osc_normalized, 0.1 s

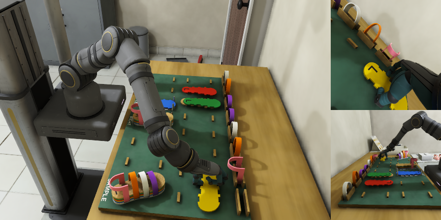R 533 -310 22, 16 0 -99, 99 -1 16, 22, tips 14 15 92, 14 62 92, 5 37 62. Base. Camera 448 -791 650, -8 79 -61, 99 10 1

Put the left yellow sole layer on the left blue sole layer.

[0.000, 0.000, 0.013, 0.000, 0.000, 0.000, 0.53, -0.001, 0.013, -0.001, 0.000, 0.000, 0.000, 0.000, 0.000, 0.000, 0.000, 0.000, 0.000]
